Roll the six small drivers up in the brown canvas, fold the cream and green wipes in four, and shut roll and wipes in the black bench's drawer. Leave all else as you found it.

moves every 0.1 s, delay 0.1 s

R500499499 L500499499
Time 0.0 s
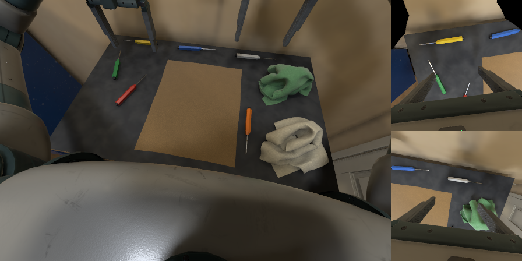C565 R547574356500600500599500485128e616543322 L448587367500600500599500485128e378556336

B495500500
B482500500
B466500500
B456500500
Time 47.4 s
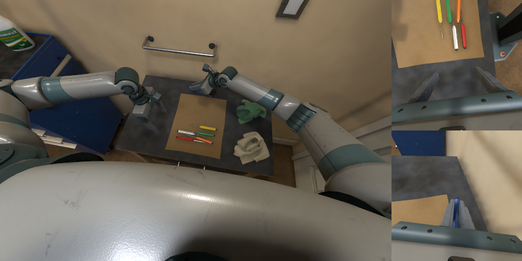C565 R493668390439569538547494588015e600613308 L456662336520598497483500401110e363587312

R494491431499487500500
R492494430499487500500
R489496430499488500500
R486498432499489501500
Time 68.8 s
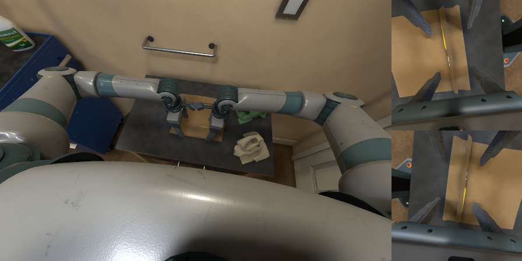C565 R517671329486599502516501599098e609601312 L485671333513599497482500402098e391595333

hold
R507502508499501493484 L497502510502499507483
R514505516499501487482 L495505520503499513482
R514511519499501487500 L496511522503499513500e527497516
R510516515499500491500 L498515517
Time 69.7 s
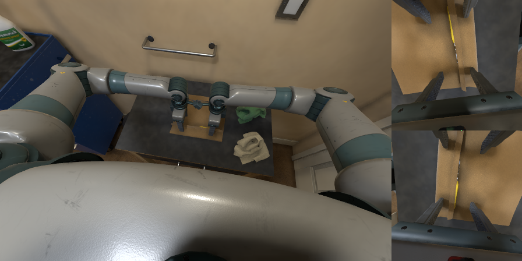C565 R521676335500600500517500598080e603599316 L483677341500600500483500401080e400595337

R502500509 L502499509
R502499509 L502499509
R502497509 L502498509
R502496508 L502497509
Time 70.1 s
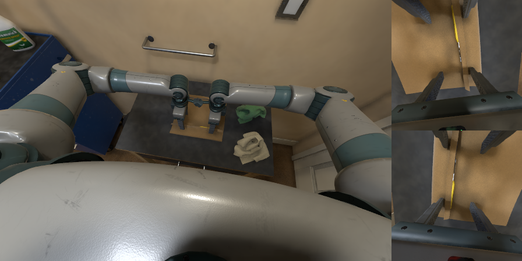C565 R521677339500600500517500599080e603599317 L484677344500600500483500401080e401594338

R502495508 L502495508
R502495508 L502494508
R502495508 L502495508
R502496509 L501496509
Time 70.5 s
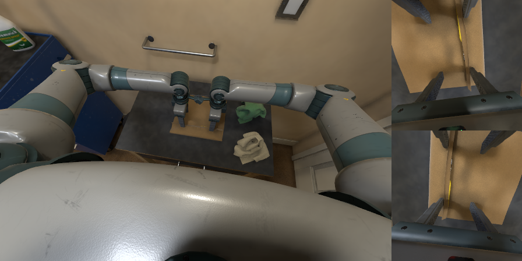C565 R522675342500600500517500598080e603597317 L484675348500600500483500401080e401593339

R502497509 L501497509
R502498509 L501498509
R501500509 L502500508
R501501508 L502501508
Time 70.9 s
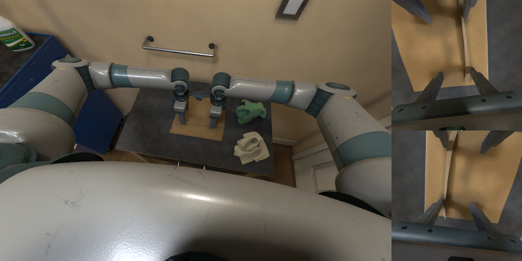C565 R522675345500600500517500599080e603596318 L485675350500600500483500401080e402593339

R501501507 L501501507
R501500505 L501500505
hold
hold
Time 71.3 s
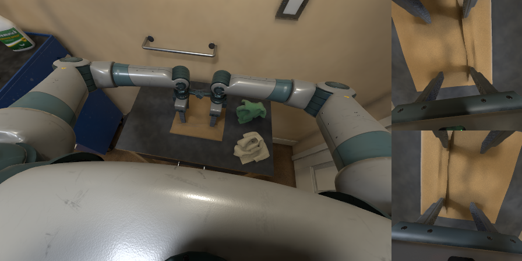C565 R523675347500600500517500599080e602596318 L485675353500600500483500401080e403592340

L500499500
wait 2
R498492491501500504506 L501492491499500496505
R495486482502500508508 L501485481498500492507
R490486470502500511500 L501486468498500489500
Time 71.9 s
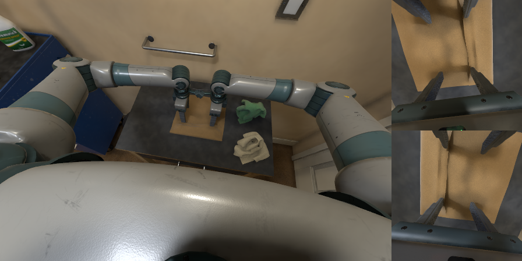C565 R523675347499600500517500599086e602596318 L485675353501600500483500401085e402592339

R486492461502500511500 L502491458498501488503
R483497456502500511500e517513482 L503497453498501488500
R483499457502500510500 L503498454498500489500
R489499469501500508500 L502499467
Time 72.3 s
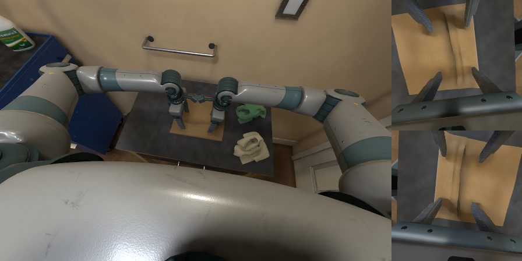C565 R518671336487599503517499598088e609599313 L486671341514599498483500402090e393594334

R494499483500500504503 L501499481499500496500
L501499493
hold
hold
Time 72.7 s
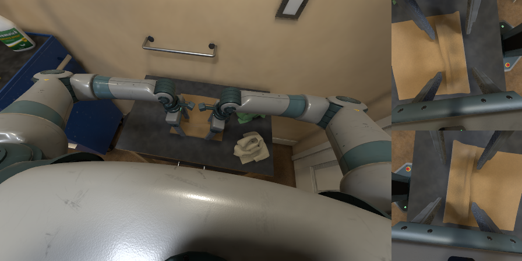C565 R515672329480598504517499598091e612602310 L486671333521598497483501401090e388596330

hold
hold
R500503498500500499496 L500503498500500502495
R499507498499500497494 L499506497500500504500
R499510498499500495500 L499510497501500506496
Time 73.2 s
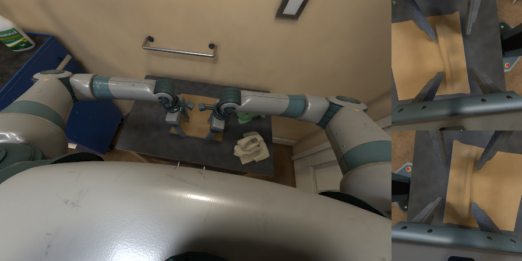C565 R515672329480598504517500598088e612602310 L486672333520598497483500401085e388596331

R499511498499500495500 L499511497501500506500
R499510498 L499511497
R500509498 L500509498
R500508499 L500508498
